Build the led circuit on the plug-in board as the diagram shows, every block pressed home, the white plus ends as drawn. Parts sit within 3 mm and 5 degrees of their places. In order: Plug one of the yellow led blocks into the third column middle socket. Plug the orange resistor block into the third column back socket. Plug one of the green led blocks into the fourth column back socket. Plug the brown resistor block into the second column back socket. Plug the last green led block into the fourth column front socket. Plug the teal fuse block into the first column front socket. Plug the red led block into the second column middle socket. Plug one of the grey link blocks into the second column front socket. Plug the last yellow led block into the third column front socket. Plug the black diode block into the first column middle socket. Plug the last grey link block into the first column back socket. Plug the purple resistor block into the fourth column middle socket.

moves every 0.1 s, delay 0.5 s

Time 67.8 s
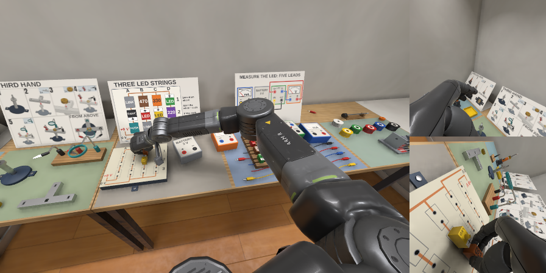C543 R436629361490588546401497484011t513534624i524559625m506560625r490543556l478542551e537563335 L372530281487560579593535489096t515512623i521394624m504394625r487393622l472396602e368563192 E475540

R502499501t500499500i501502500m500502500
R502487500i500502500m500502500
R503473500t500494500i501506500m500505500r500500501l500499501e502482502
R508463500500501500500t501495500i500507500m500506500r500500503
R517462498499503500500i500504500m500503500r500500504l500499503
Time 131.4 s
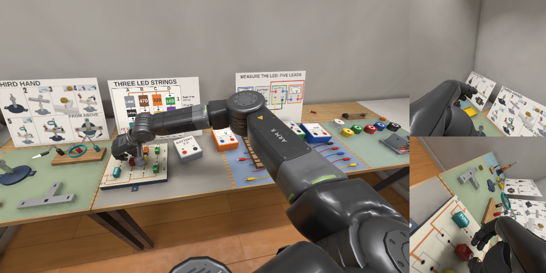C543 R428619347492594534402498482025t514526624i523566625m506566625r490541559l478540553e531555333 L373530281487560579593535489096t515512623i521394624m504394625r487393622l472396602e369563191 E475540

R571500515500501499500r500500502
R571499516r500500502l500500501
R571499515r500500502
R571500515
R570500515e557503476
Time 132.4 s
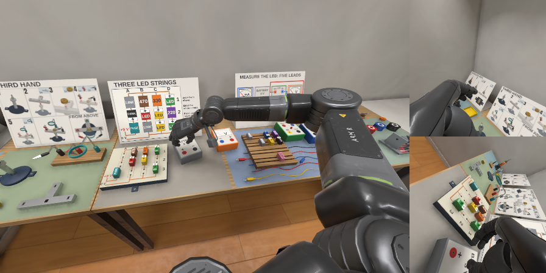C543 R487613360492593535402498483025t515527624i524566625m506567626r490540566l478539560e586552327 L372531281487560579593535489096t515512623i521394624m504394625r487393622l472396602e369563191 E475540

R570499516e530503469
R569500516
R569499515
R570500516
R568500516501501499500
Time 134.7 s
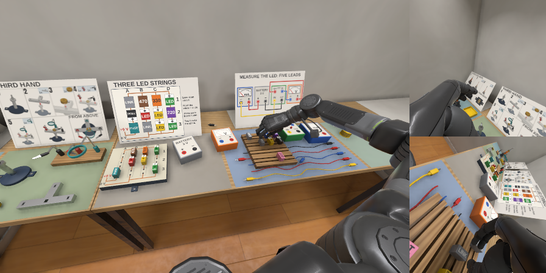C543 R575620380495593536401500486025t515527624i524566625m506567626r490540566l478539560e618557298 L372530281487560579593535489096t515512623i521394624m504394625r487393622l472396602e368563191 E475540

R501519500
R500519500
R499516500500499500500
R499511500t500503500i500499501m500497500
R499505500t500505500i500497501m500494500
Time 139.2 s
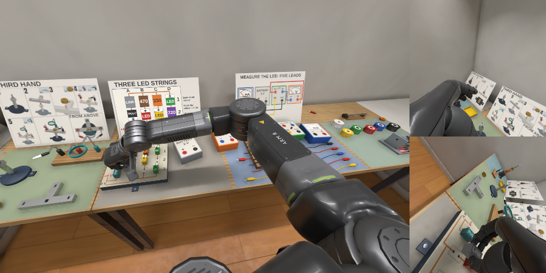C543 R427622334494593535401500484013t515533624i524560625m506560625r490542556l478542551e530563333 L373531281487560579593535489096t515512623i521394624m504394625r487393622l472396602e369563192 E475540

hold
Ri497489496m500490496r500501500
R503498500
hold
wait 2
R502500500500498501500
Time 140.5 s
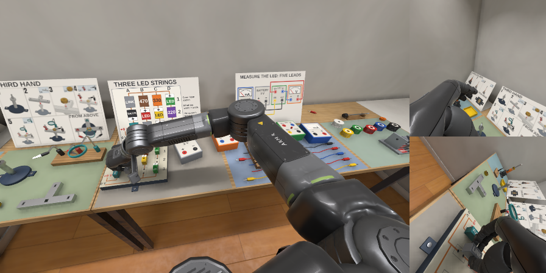C543 R428623334493593535402500482013t515533624i523561625m506560625r490543556l478542551e532563333 L373531281487560579593535489096t515512623i521394624m504394625r487393622l472396602e369563192 E475540

hold
hold
R501502500
hold
hold
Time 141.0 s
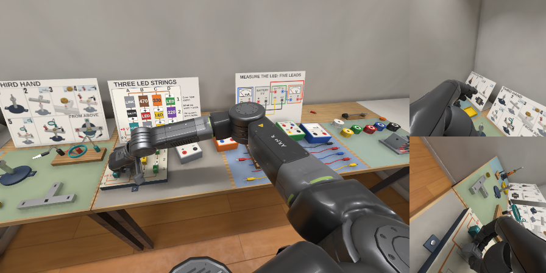C543 R428627334491593535402498480013t514533624i523560625m506560625r490543556l478542551e532566333 L373531281487560579593535489096t515512623i521394624m504394625r487393622l472396602e369563192 E475540

R502506500t505534484i498482493m499484493
R502510500t508548469i497474487m499476486
R503514499t509548469
R503516499t509548468i496473486m499474485
R504519500i497473487
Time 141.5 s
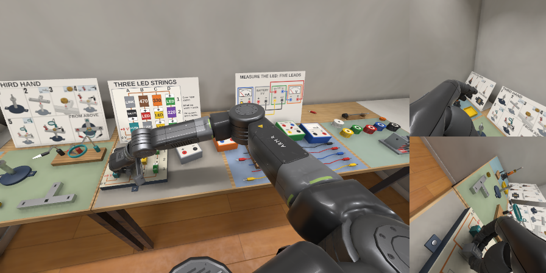C543 R428627334491593535402498480013t514533624i522560625m506560625r490543556l478542551e532566333 L373531281487560579593535489096t515512623i521394624m504394625r487393622l472396602e369563192 E475540

R503519500
R504520499
hold
hold
hold
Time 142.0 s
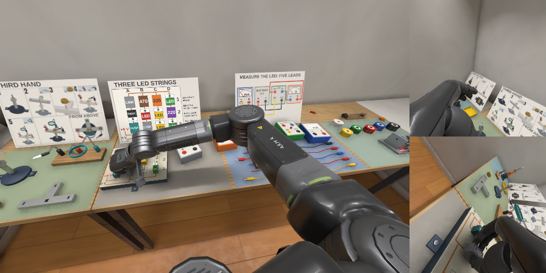C543 R428629335490593536402498480011t514534623i523560625m506560625r490543556l478542551e531568333 L373531281487560579593535489096t515512623i521394624m504394625r487393622l472396602e369563192 E475540

R503511500
R502504500t507539479i497480491m498480489
R501503500t502514495i499493497m499492497
R502503499499499499500t499500500i499500500m499500500
R502502499t498500500i499502500m498501500
R502499500t499500499i500502500m500502500
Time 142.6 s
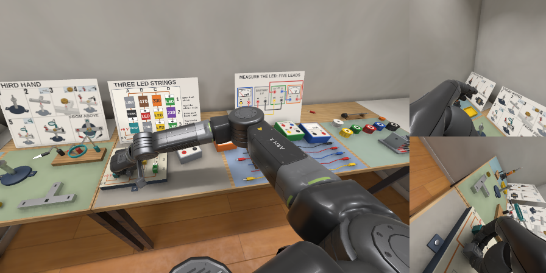C543 R427629335490593536402497481011t513534623i523560625m506560625r490543556l478542551e531568333 L372531281487560579593535489096t515512623i521394624m504394625r487393622l472396602e368563192 E475540

R502487500t500499499i500502500m500502500
R503475500t501495500i500505500m499505500r500499501l500499501e502483503
R510469500i500505500m499505500r500500503l500500503
R520472500t501497501m500503500r500499504l500499504
R536479502i501500500m500501500r500497504l501498506
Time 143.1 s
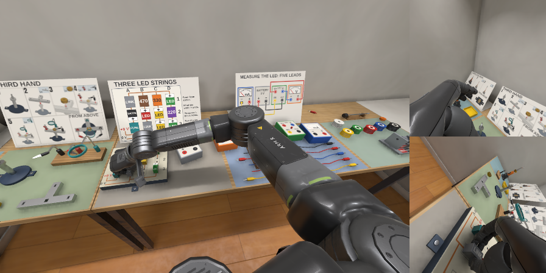C543 R428629334491593535402498480016t513531624i523562625m507561625r490543556l478542551e532568332 L373531281487560579593535489096t515512623i521394624m504394625r487393622l472396602e369563192 E475540

R550487503r500498504
R562495506r500498504l500500502e559493502
R568498508500501499500r500500502l500500502e564492498
R570499509r500500502
R570500510r500500502
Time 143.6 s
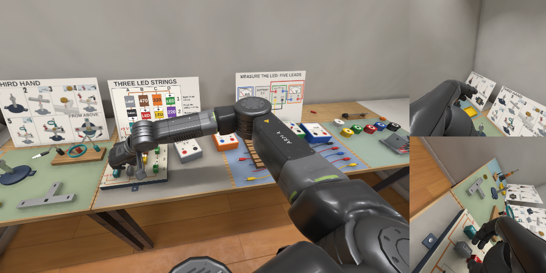C543 R433618334491593535402498480026t514526624i523568625m506567625r490542560l478541555e540560335 L373530281487560579593535489096t515512623i521394624m504394625r487393622l472396602e369563192 E475540

R568500513r500500502l501499501
R568500515500501500500
R568500517e561494470
R568500518499501499500
R567500519
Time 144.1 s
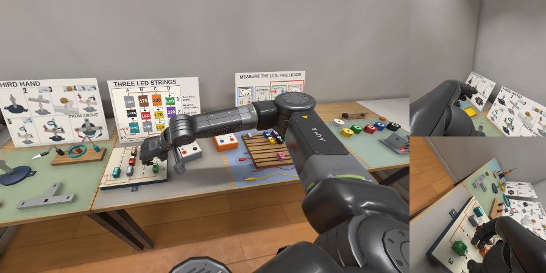C543 R464616338492593535402499481025t514526624i524567625m506567625r490540565l478540559e571557332 L373530281487560579593535489096t515512623i521394624m504394625r487393622l472396602e369563192 E475540

R566500520500501499500
R566500522
R566500524500501499500
R564500525
R564499525
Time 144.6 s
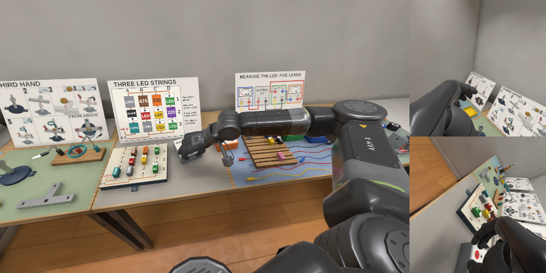C543 R497616346492593535402499482025t514526624i524567625m506567625r490540566l479539560e601556318 L372530281487560579593535489096t515512623i521394624m504394625r487393622l472396602e369563191 E475540

R564499526500501499500
R564499526
R563500527
R562500528
R563500529
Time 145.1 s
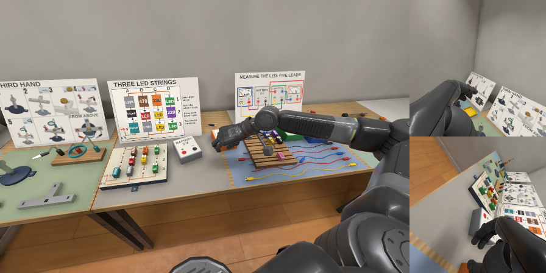C543 R529616357493593535401499484025t514526624i524567625m506567625r490540566l479539560e617556300 L372530281487560579593535489096t515512623i521394624m504394625r487393622l472396602e368563191 E475540

R562500528500501499500
R556501525
R548502522
R535506517
R523510511
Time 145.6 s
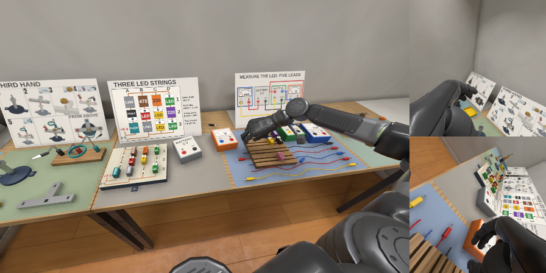C543 R561616371494593535401499485025t514526624i524567625m506567625r490540566l479539560e621556294 L372530281487560579593535489096t515512623i521394624m504394625r487393622l472396602e368563191 E475540

R511509505
R504503502
hold
hold
hold
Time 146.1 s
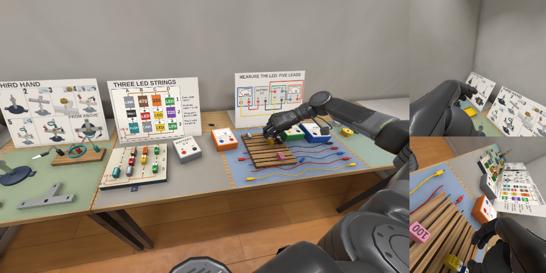C543 R585618381494594535401500485025t514526624i524567625m506567625r490540566l479539560e618557298 L372530281487560579593535489096t515512623i521394624m504394625r487393622l472396602e368563191 E475540

R499499500
hold
R497500500
hold
hold
R499499500
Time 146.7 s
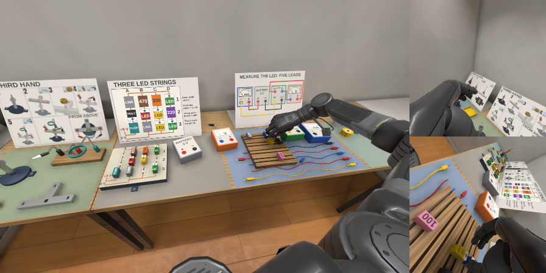C543 R587620382495594535401500485025t514526624i524567625m506567625r490540566l479539560e618557298 L372530281487560579593535489096t515512623i521394624m504394625r487393622l472396602e368563191 E475540

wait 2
R500506500
R500513500
R500519500
R500519500
R500516500
R499510500t501502500i500498500m500497500
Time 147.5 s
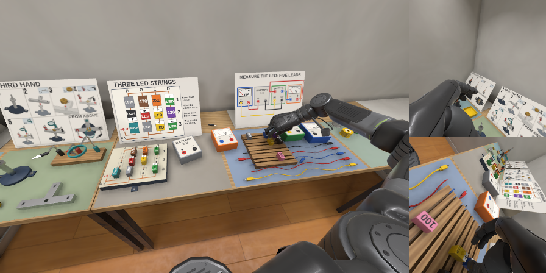C543 R586620382495594535401500485025t514526624i524567625m506567625r490540566l479539560e618557299 L372530281487560579593535489096t515512623i521394624m504394625r487393622l472396602e368563191 E475540

R499505500t501504500i500496500m500495500
R499502500m500495500
R500501499t500504500i500496500m500495500
Rt500503500i500496500m500495500
Rt500499500i500496500m500499500
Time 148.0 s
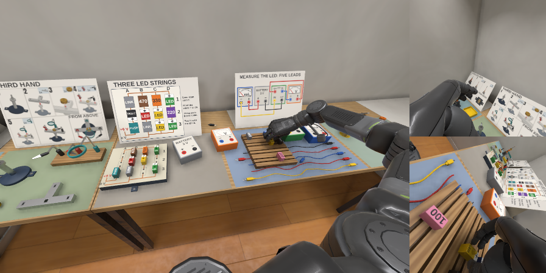C543 R587629382495594535401500485025t514526624i524566625m506567625r490540566l479539560e616559300 L372530281487560579593535489096t515512623i521394624m504394625r487393622l472396602e368563191 E475540

R499497500t500503499i499499500m500498499
R499486500t501513496i499496498m500495497r500501498l500500498
R498473500t502522493i498493497m499491496r500500497
R494463498t502522492i498491496m499490495r500500497l501500497
R486462495t502521493i498490497r500500497
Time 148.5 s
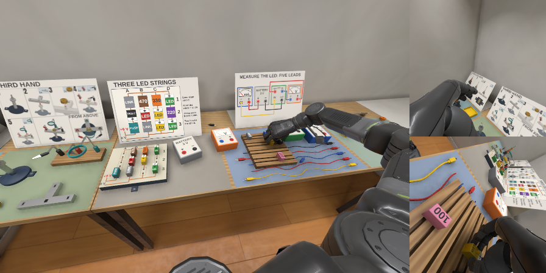C543 R587630382495594535401500485016t515530624i524561625m506560626r490540566l479539560e616559300 L372530281487560579593535489096t515512623i521394624m504394625r487393622l472396602e368563191 E475540

R473469491m500489495r500500497l501501497
R461480486r500500497
R449490480r500500497l500500498
R439496475r500501497l500500498
R435499472
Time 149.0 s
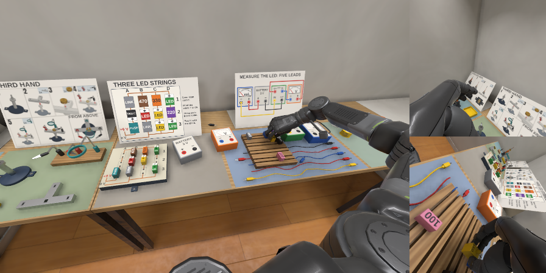C543 R585620382495593535401500485013t515533624i523561625m506560625r490540563l479539557e619557297 L372530281487560579593535489096t515512623i521394624m504394625r487393622l472396602e368563191 E475540

R435500470500499501500r500501498l500501498
R436499469
R437499469
R437499469t501520493r499501499l500501499
R436500469e484502524
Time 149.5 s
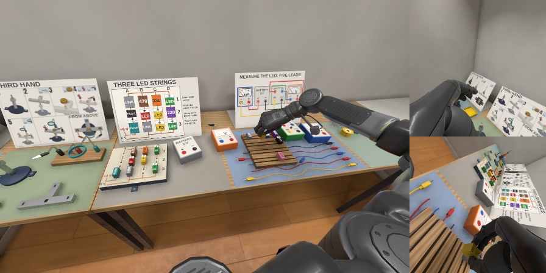C543 R562613373496593535401501485013t515532624i523561625m506560625r491540558l479540553e620556295 L372530281487560579593535489096t515512623i521394624m504394625r487393622l472396602e368563191 E475540

R436499469e478500529
R435499470m499490496r500502499
R435499472
R435500473
R435500476500500500500
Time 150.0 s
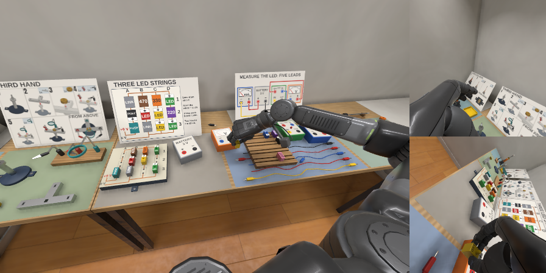C543 R531613358495593535401500485013t515532624i523560625m506560625r490541557l478541552e616557301 L372530281487560579593535489096t515512623i521394624m504394625r487393622l472396602e368563191 E475540

R434500478
R432499481e437505536
R432498485e434505530
R431498489e431502525
R431499492
